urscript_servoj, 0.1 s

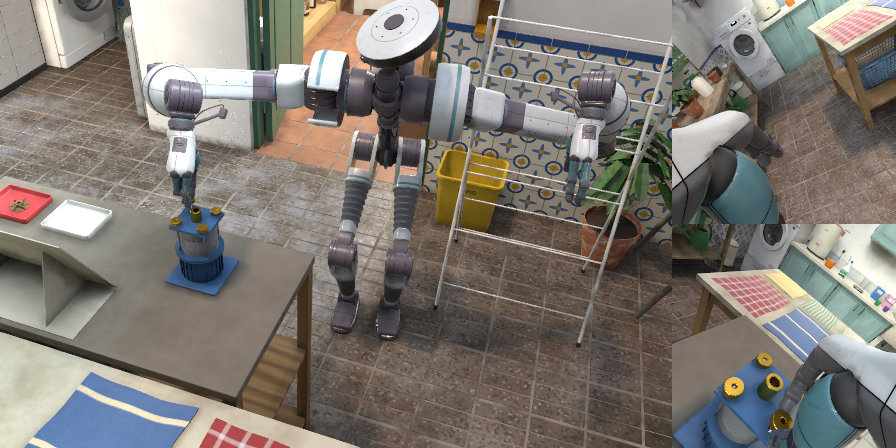R joints 120 83 -61 116 82 -78 28, 661 -446 225, 0 0 -100, 100 9 0, 9, tips 21 38 153, 23 80 154, 8 55 79. L joints -8 69 89 132 93 -98 21, 416 527 258, 0 0 -100, -100 0 0, 119, tips 21 14 152, 30 -130 154, 6 -130 154. Torso joints 292. Base. Camera 1956 128 1253, -77 -11 -63, -17 98 4
servoj([2.0875, 1.4463, -1.0713, 2.0237, 1.4313, -1.3581, 0.4891]) # right
rq_move(235) # right
set_thumb([0.021, 0.038, 0.153]) # right
set_index([0.023, 0.080, 0.154]) # right
set_middle([0.008, 0.055, 0.079]) # right
servoj([-0.1387, 1.2010, 1.5497, 2.3010, 1.6154, -1.7090, 0.3642]) # left
rq_move(0) # left
set_thumb([0.021, 0.014, 0.152]) # left
set_index([0.030, -0.130, 0.154]) # left
set_middle([0.006, -0.130, 0.154]) # left
set_torso([0.292])
set_base([0.000, 0.000, 0.0000])

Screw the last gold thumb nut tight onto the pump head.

servoj([2.0775, 1.4543, -1.0748, 2.0299, 1.4279, -1.3440, 0.4899]) # right
rq_move(255) # right
set_thumb([0.022, 0.051, 0.150]) # right
set_index([0.025, 0.067, 0.151]) # right
